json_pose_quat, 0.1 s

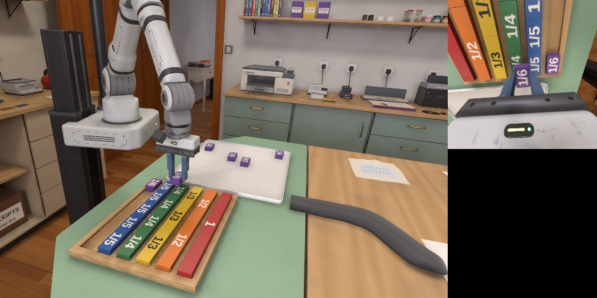R 391 -410 927, 0 1 -100, -97 22 1, 29. Base. Camera 547 -1098 1295, -4 93 -37, 100 6 6
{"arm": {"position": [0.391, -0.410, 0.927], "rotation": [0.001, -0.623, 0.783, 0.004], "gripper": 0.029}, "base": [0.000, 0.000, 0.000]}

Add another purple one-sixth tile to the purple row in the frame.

{"arm": {"position": [0.344, -0.433, 0.926], "rotation": [-0.001, -0.623, 0.782, 0.005], "gripper": 0.019}}
